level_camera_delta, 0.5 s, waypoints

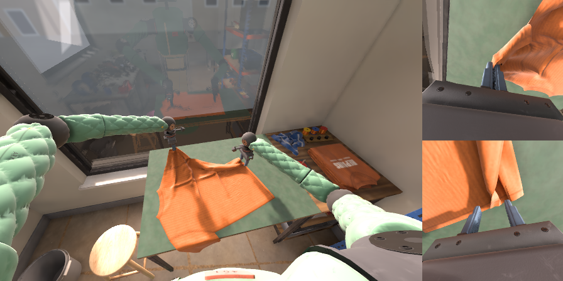R 227 814 646, 0 100 0, -33 0 94, 51. L -255 742 702, 0 100 0, 33 0 -94, 3. Base. Head -12 43. Camera 879, 0 69 72, 100 0 0

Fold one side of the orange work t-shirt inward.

R499539492500500500503 L500500500500500500499 B500500500 E500500
